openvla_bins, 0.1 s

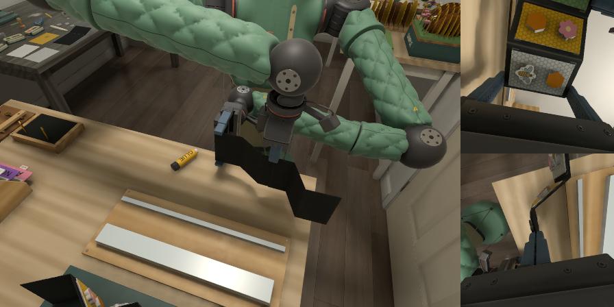R 97 4 581, -2 68 73, -31 69 -65, 1. L -27 -16 678, -30 70 -65, 3 -67 -74, 107. Camera 585, 3 -68 -73

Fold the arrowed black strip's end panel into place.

128 128 128 128 128 128 1 136 126 131 128 127 126 224
